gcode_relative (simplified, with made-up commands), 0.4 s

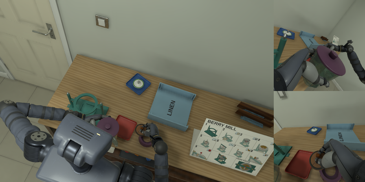R 420 -166 125, 9 66 -74, 99 -14 0, 2, tips 15 36 124, 15 61 125, 7 45 63, -10 43 55, -22 42 51. L 329 32 168, -42 -86 -31, -90 44 -2, 96, tips 15 10 123, 21 -110 121, 4 -109 123, -13 -106 122, -28 -104 102. Base. Camera -96 -194 1399, 51 9 -85, 31 -95 8

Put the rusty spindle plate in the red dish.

T1 G91 G1 X11.1 Y83.0 Z-30.3 A0.3 B0.0 C10.8 S0.0
T2 G91 G1 X0.0 Y0.0 Z0.0 A0.0 B0.0 C0.0 S89.9
